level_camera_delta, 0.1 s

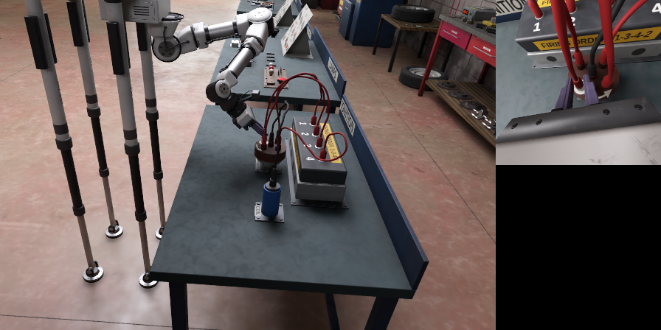R 91 597 1182, 72 68 10, 14 0 -99, 19. Base. Camera 1502, 3 53 85, 100 -6 0

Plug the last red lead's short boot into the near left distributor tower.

R499498500500500500510 B500500500
